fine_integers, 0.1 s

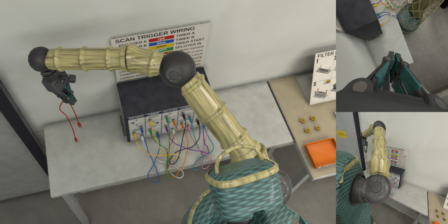R 822 107 463, -23 -11 -97, -41 91 0, 2. Base. Camera 11 340 1729, 36 -34 -87, -65 -76 3
82157,10679,46309,6100,-28266,834,210,0,0,0

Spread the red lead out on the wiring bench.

82153,10679,46326,6101,-28269,832,0,2,0,-5
